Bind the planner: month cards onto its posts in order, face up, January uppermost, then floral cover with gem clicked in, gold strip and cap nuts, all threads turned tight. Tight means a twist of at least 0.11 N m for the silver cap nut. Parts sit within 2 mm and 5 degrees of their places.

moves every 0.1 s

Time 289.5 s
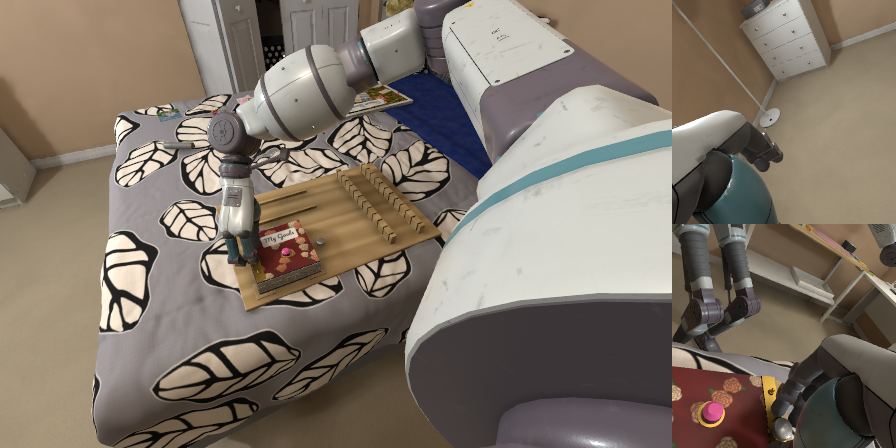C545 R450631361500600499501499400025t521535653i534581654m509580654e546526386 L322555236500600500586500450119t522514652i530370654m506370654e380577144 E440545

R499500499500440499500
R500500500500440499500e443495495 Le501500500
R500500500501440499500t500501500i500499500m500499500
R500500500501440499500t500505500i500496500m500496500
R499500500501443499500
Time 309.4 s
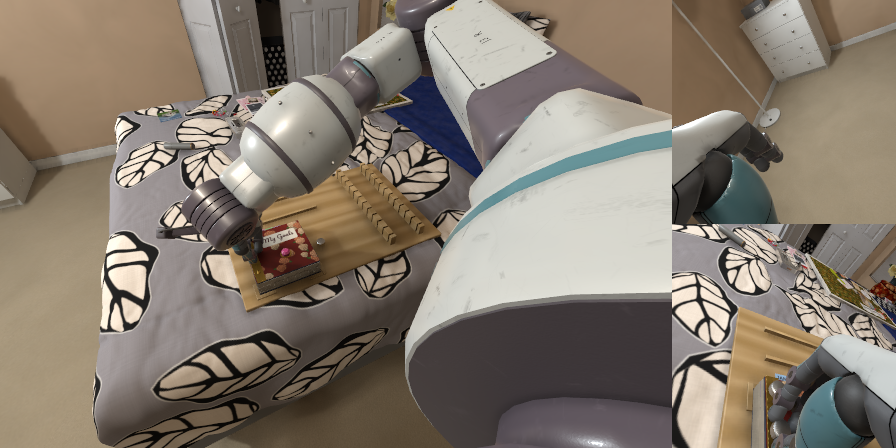C545 R451632361501600499497501600009t518542653i535572654m509572653e540527386 L322556236500600500586500450119t522514652i530370654m506370654e380578145 E440545

hold
R500501501500502500500t514524492i496487496
R499501501500509500500
R499501501500515500500
R498500501500512500500i497484494m500497499
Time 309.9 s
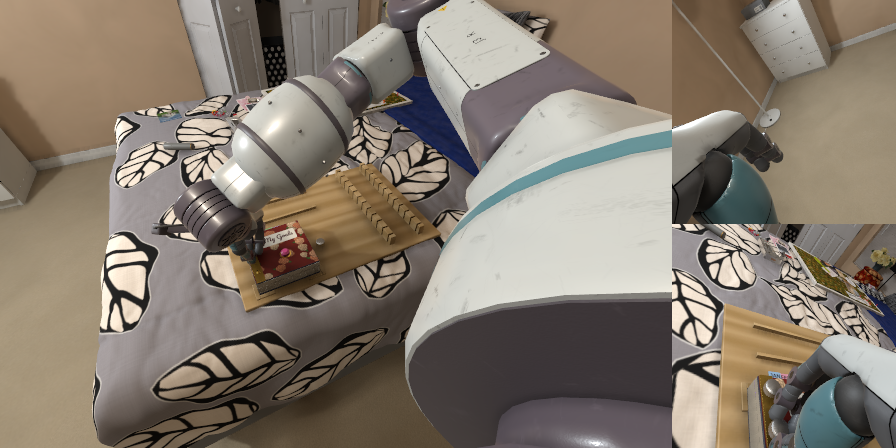C545 R451632361500600499511501599009t523542653i534574655m508568652e536527386 L322556236499600500586500450119t522514652i530370654m506370654e380578145 E440545

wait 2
Rt505525491m500498499
Rt504519494i497488496
Rt501506499i499496499m500499500
Rt501500500i500501500m501500500
Rt501499500m500500499
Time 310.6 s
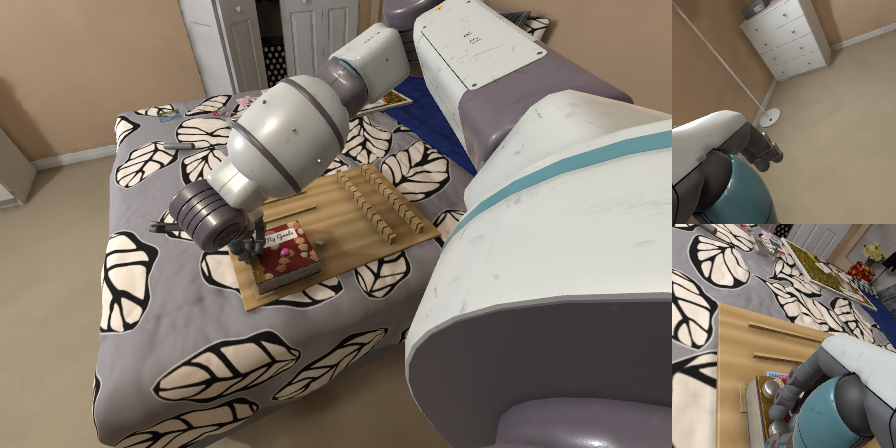C545 R451632361501600500513500599011t524540654i534574655m508569652e535527386 L322556236500600500586500450119t522514652i530370654m506370654e380578145 E440545

R499501501500500500500i500501500m500501500
Rt501500500i500501500
Rt501499499i500503500m500504500
Rt500495499i500507500m500509501
Rt498496499i500505500m500511502
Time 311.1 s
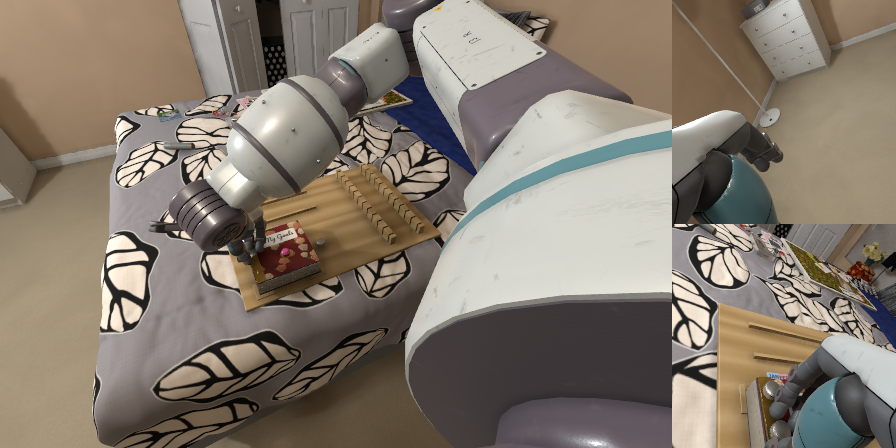C545 R451632361501600500513500599022t524536653i534580655m508576652e535527386 L322556236500600500586500450119t522514652i530370654m506370654e380578145 E440545

Rm501509502
R500498499t498500500i500501499m501504501
R500490500500499500500t499499500i500502499m500502500
R501482500500497500500t499499500m500501500
R504481502500486500500e528497500
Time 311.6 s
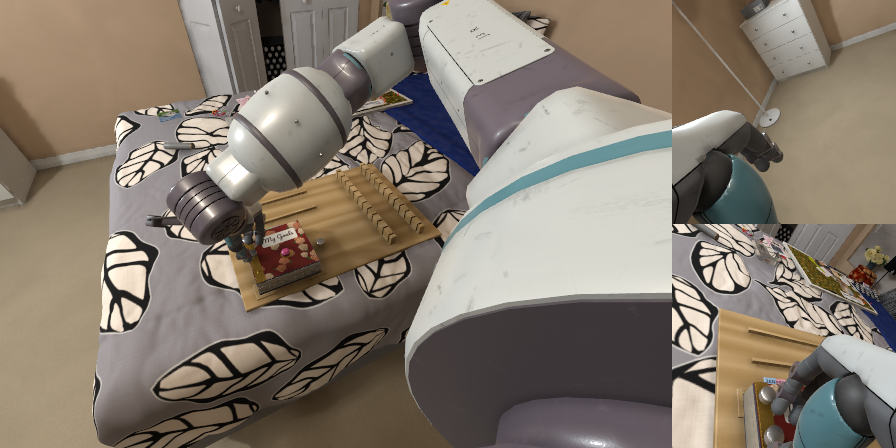C545 R451627361501600500509500600029t522533653i534583654m509583654e537525386 L322556236500600500586500450119t522514652i530370654m506370654e380578145 E440545

R508485504501474500500
R513490507501463500500
R515492507500457500500
R517495507500456501500
R516498508500456501500
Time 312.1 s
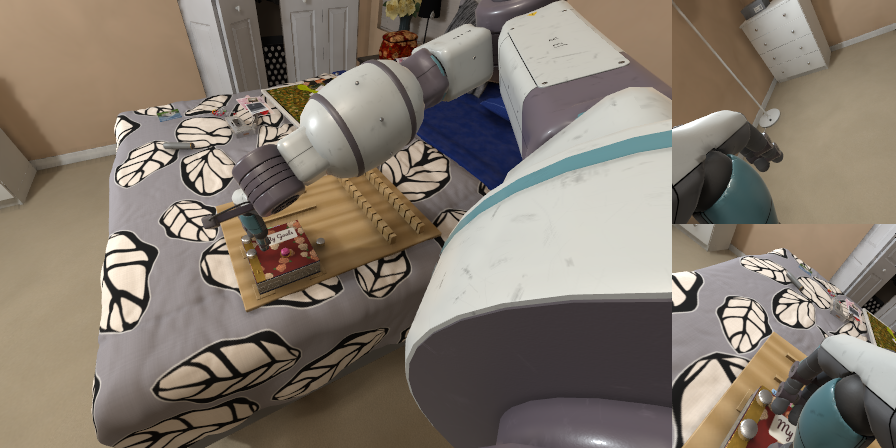C545 R457622364501600501445499583029t522533653i534583654m509583654e569529383 L322555236500600500586500450119t522514652i530370654m506370654e380578145 E440545

R515500507500459501500
R513501507499462501500
R512501507499465501500
R512501507499467501500e539523479
R511501506499469501500e530515483
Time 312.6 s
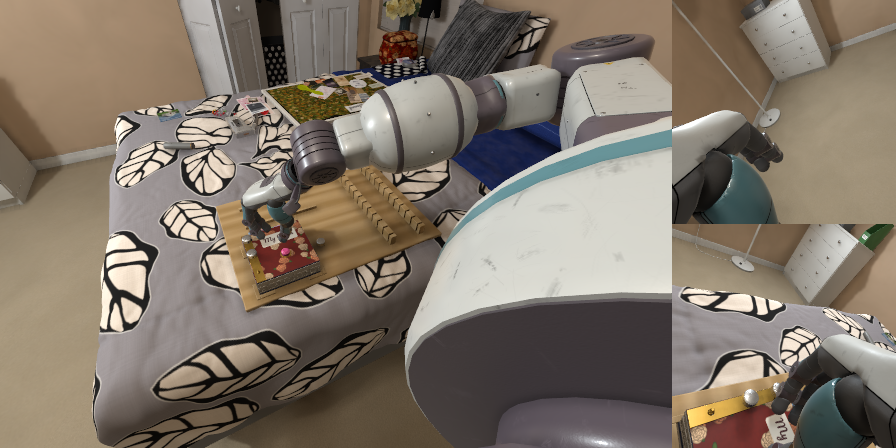C545 R464623367500600502406499534029t522533653i534583654m509583654e599544372 L322556236500600500586500450119t522514652i530370654m506370654e380578145 E440545

R511501506499470501500e521510487
R510501506500470501500e514507491
R511501506500470501500
R510500506499470500500
R510500507499470500500
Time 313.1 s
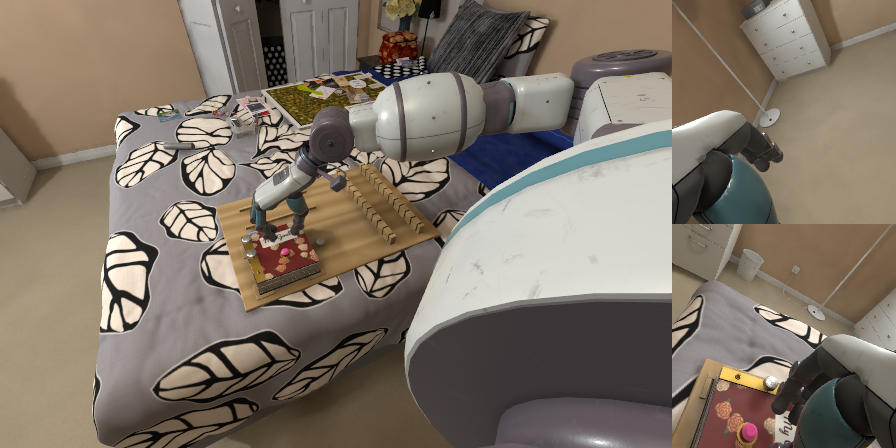C545 R469623370498600502402498482029t522533653i534583654m509583654e606547367 L322556236500600500586500450119t522514652i530370654m506370654e380578145 E440545

R510500507499468500500
R512500507499466499500
R513500507500463499500
R514500508500459499500
R515500509500455499500
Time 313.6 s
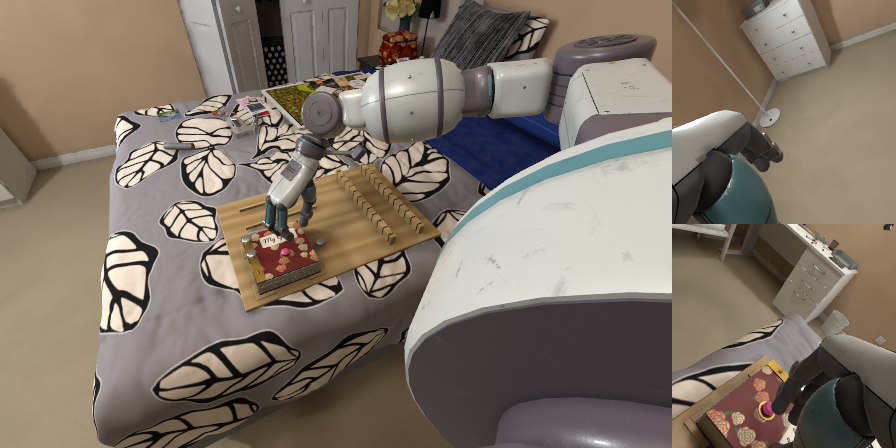C545 R476623373496600502433499426029t522533653i534583654m509583654e599543372 L322556236500600500586500450119t522514652i530370654m506370654e380578145 E440545

R516500509500452498500
R516500509500451498500e458476519
R516500510500451498500e457479517 Le500498498
R516501510500452498500e461482514
R515505508500456498500e463485512
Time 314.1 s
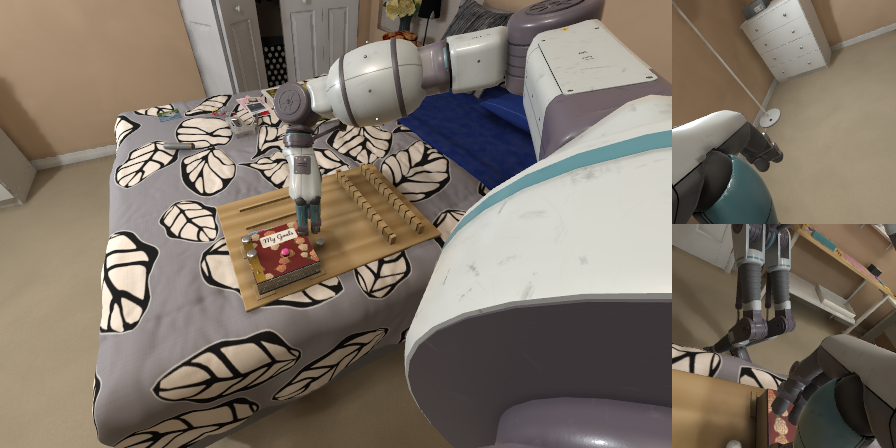C545 R484624378496600500511500401029t522533653i534583654m509583654e581533380 L322556236499600500586500450119t522514652i530370654m506370654e380577144 E440545

R514511507501462497500
R511520507501469498500
R509526505501475498500
R508527504501481498500
R505520503501487499500
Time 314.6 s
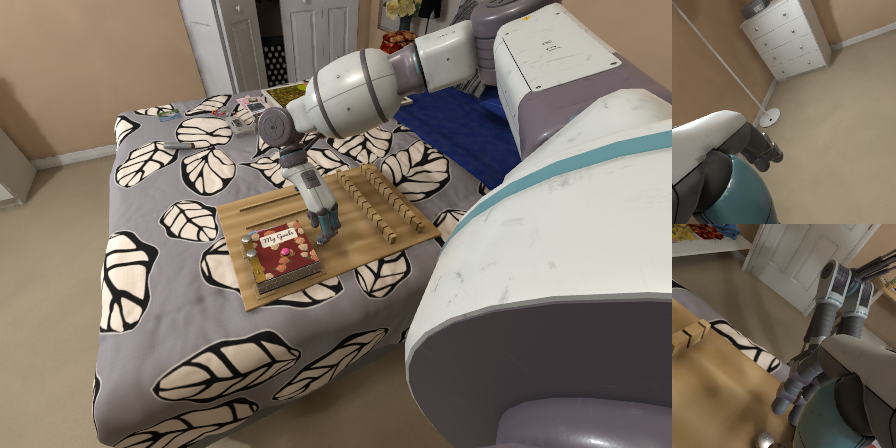C545 R489634381498600500554501416029t522533653i534583654m509583654e568530383 L322556236500600500586500450119t522514652i530370654m506370654e380577144 E440545

R503511502501493500500
hold
hold
hold
R498506499499500499500
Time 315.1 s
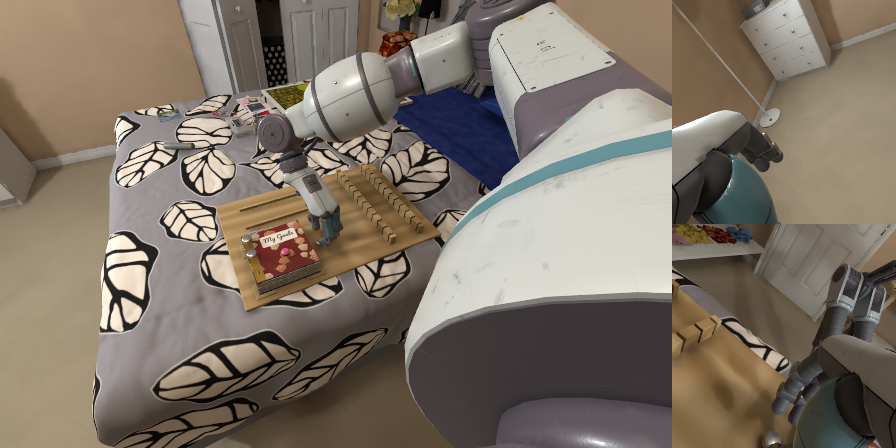C545 R489636381498600500558501418029t522533653i534583654m509583654e567530384 L322556236500600500586500450119t522514652i530370654m506370654e380577144 E440545

R497512499499500498500
R498514499
R499513500
R500511500
R500509500t500502500i500499500
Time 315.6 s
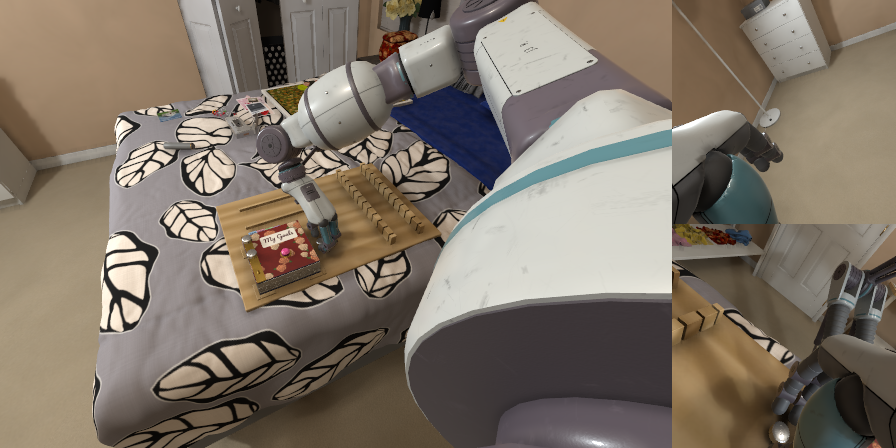C545 R489643381500600499558500418029t522533653i534583654m509583654e561530385 L322556236500600500586500450119t522514652i530370654m506370654e380577144 E440545

R500506500t500505500i500496500m500496500
R500503500
Rt500504500i500496500
Rt500504500i500496500m500496500
Ri500496500
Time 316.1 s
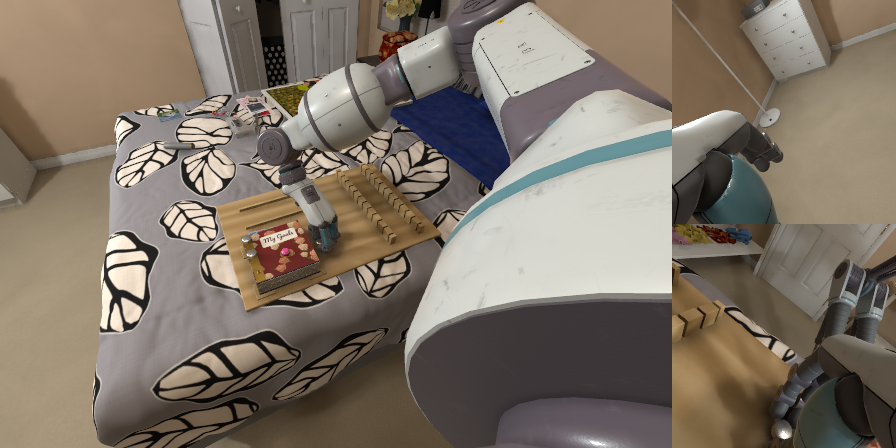C545 R489644381499600500558500418018t522538653i534577654m509577654e561531385 L322556236500600500586500450119t522514652i530370654m506370654e380577144 E440545

Rt500504500i500496500m500496500
Rt500504500i500496500m500496500
Rt499500500i499496500m500496500
Rt500502499i499500500m500501500
Rt500509498i499498499m500498499
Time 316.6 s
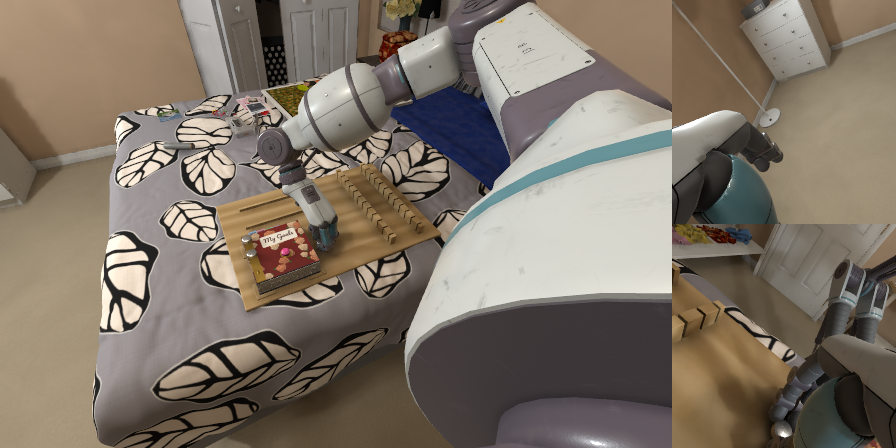C545 R489643381499600500558500418015t522539653i534574655m509575654e561531385 L322556236500600500586500450119t522514652i530370654m506370654e380577144 E440545

Rt501516495i499495498m499495497
R500499500t502520494i499492497m499492496
R500493500t502517494i499491497
R499485500m500491497
R497475498500498500500
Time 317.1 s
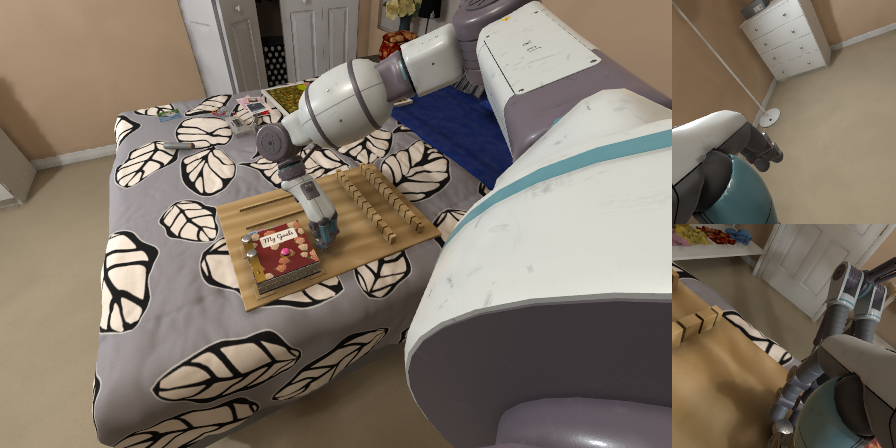C545 R489640381499600499558500418010t522543652i534573654m509575654e562530384 L322556236500600500586500450119t522514652i530370654m506370654e380577144 E440545

R495469495500494500500t501516495
R486462487500485500500e494489500
R476461479500475499500e476486503
R464473468500465499500e449479504
R456489460499457499500e430476503
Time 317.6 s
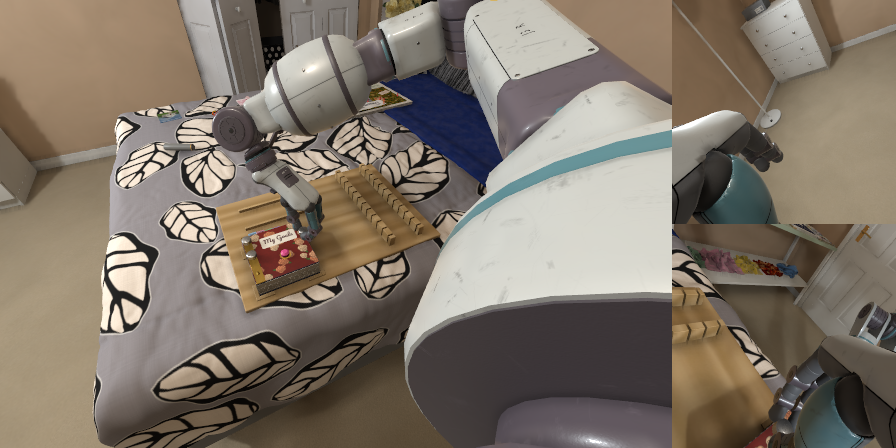C545 R477624370499600499585500448010t522543652i534573654m509575654e554524385 L322556236499600500586501450119t522514652i530370654m506370654e380577144 E440545

R454501456499454498500e420481499
R454500457500455499500e423484494
R460503462500461500500e433488491
R469506469499468500500e448494491
R479511480499479500500
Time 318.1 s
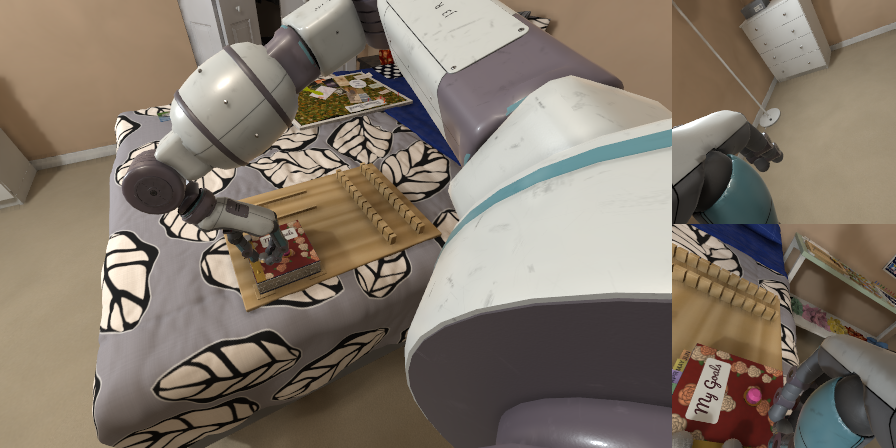C545 R458625351502600499599498515010t522543652i534573654m509575654e518516382 L322556236500600500586500450119t522514652i530370654m506370654e380577145 E440545

R487513488500488500500
R494510495500495501500
hold
hold
hold
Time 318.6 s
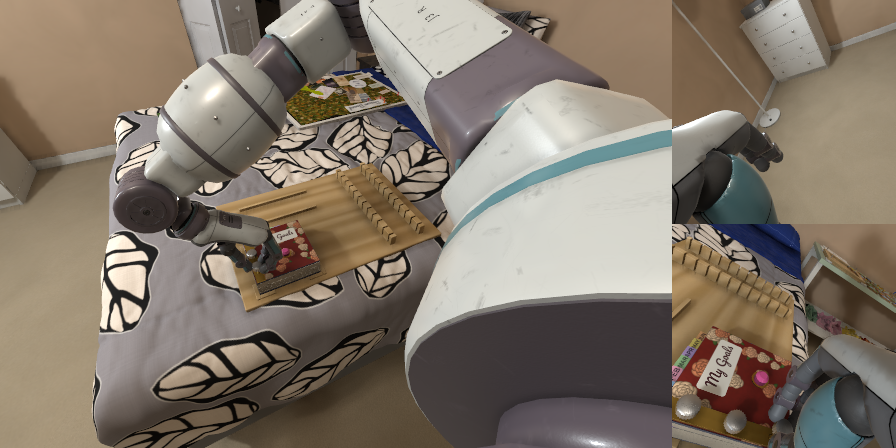C545 R455629349501600499598499522010t522543652i534573654m509575654e512517381 L322556236500600500586500450119t522514652i530370654m506370654e380577144 E440545

R499501501
R499503501t502516495m499490495
R499504501
R500504500
R500504500
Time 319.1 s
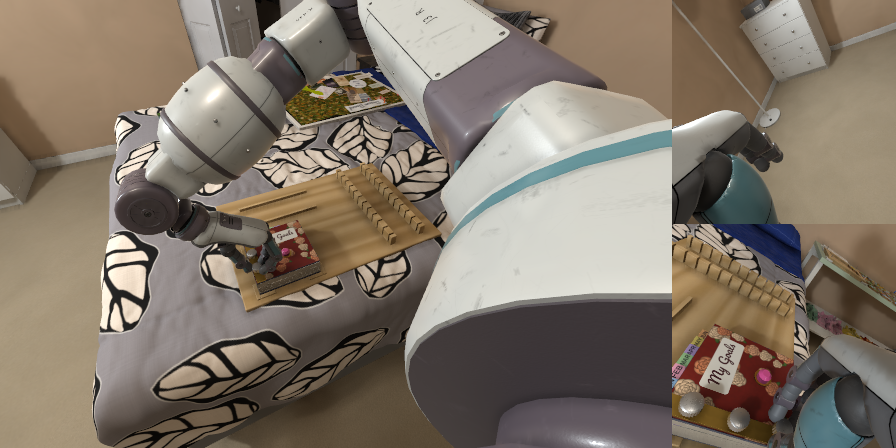C545 R455630349501600499598499521010t522543653i534573654m508574654e512517381 L322556236500600500586500450119t522514652i530370654m506370654e380577144 E440545

R501504500
hold
hold
R500500500
hold
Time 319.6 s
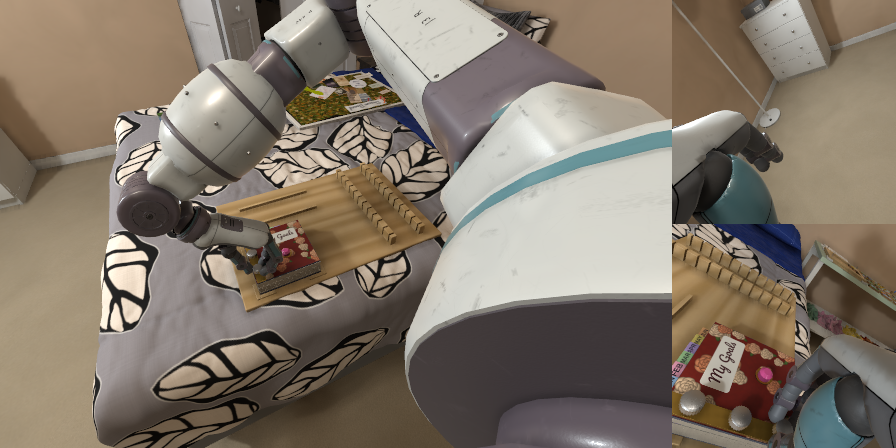C545 R455631349501600499598499521010t522543653i534572654m508574654e511518381 L322556236500600500586500450119t522514652i530370654m506370654e380577144 E440545

R500499500500504500500t501515496m500492497
R500499501501524500500t500514496i498494498
R501499501501547501500t500513496m500493497
R501500502501560501500t501512496i498495498
R501500502500563500500e540514510
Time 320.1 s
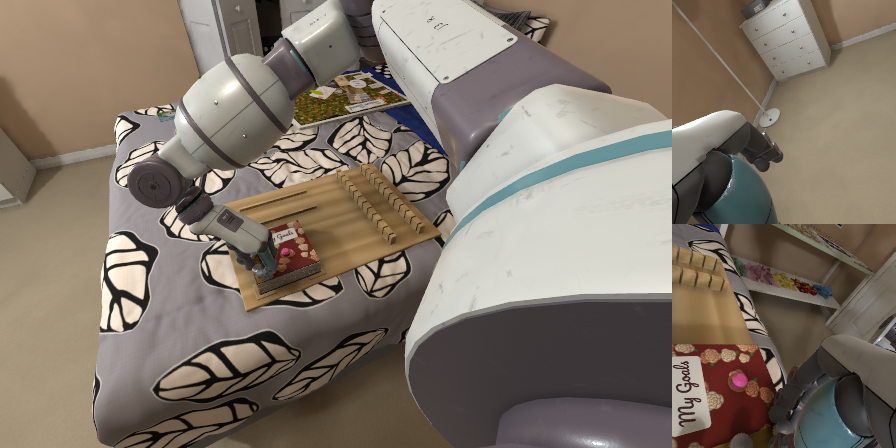C545 R455631350501600501591500458011t521542653i533573654m508575654e517520382 L322556236500600500586500450119t522514652i530370654m506370654e380577144 E440545

R501500502500563500500m500493497
R502500502500563500500t501511497
R502499501500563501500
R502500501500563501500i499495499
R502500501500563501500
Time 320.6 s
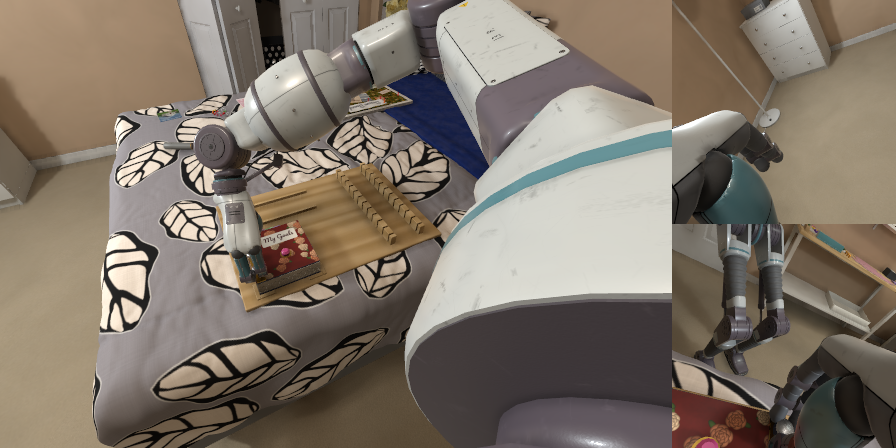C545 R456631350502600500503500400011t521542653i533573654m509575654e544526386 L322556236500600500586500450119t522514652i530370654m506370654e380577144 E440545

R502500501500562501500
R502500501501554502500t501510497
R502500500501545502500
R501500501501540502500
R501500501500536501500
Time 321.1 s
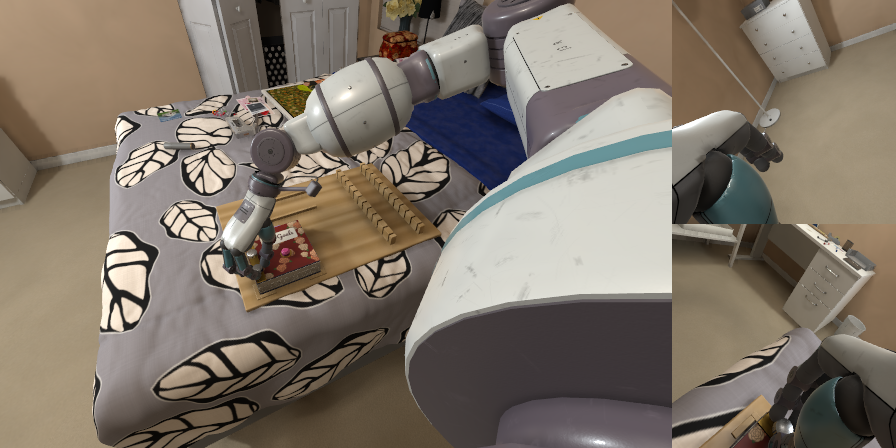C545 R456631350502600500426501433011t521543653i534574655m509575654e572530382 L322556236500600500586500450119t522514652i530370654m506370654e380577144 E440545

R501500501501531501500e532511492
R501500500501529501500
R501500500501528501500
R501500501501528501500
R500500501501528501500
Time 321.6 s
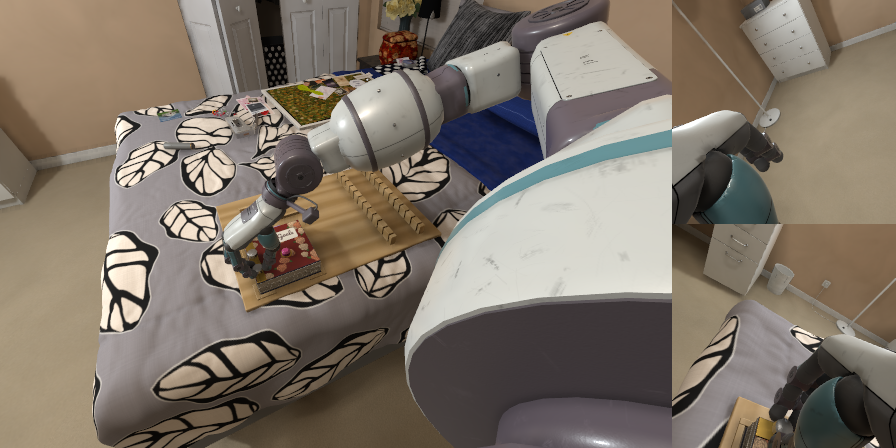C545 R457631350502600499404501472011t522543653i534574655m509575654e584535379 L322556236500600500586500450119t522514652i530370654m506370654e380577144 E440545

R500500500501528501500
R500500500502528500500
R500500500502528500500
R500500500501530500500
R500499501501533501500
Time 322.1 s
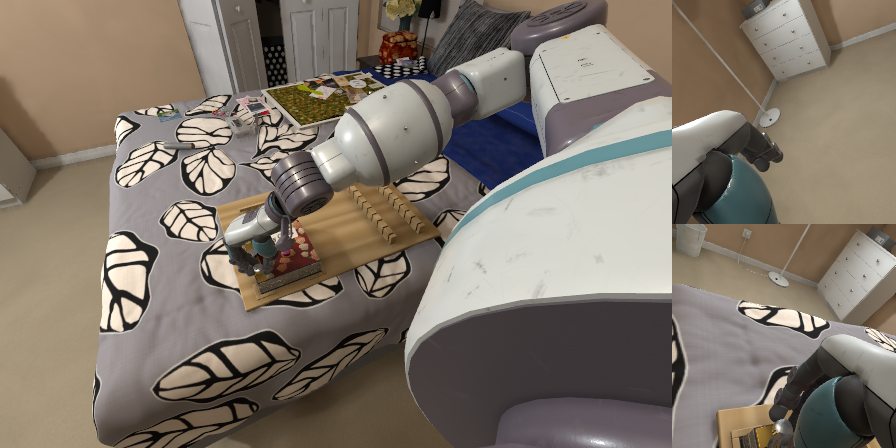C545 R457631349501600499404502528011t522542653i534574655m509575654e584536379 L322556236500600500586500450119t522514652i530370654m506370654e380577144 E440545

R499499500501534501500e475495508 Le500500501
R499499500501536500500
R499500500501541499500
R499499500501546499500
R499500499501550499500e423489512
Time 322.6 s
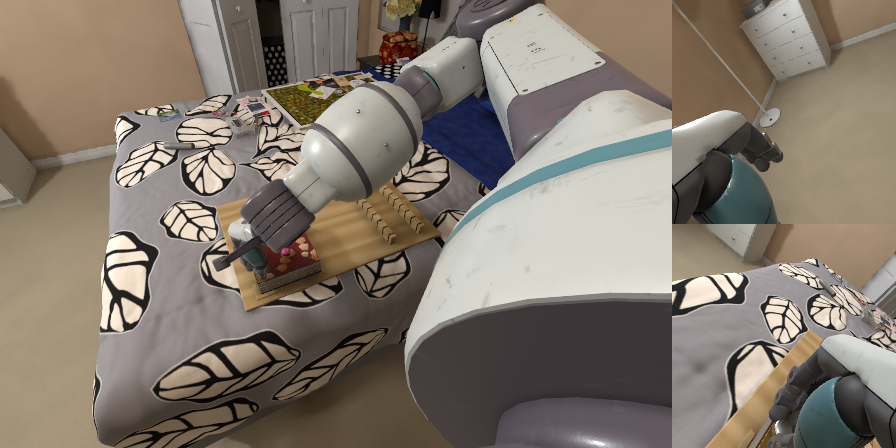C545 R456631349500600498446501584011t522542653i534573654m509574654e564531384 L322556236500600500586500450119t522514652i530370654m506370654e380578144 E440545

R499500499502554499500
R499500500502557499500
R498499500501560498500e426503498
R499499499501551498500t500506498i500498499m500497499
R499499499501530498500t500501500i500501500m500499500e467499497
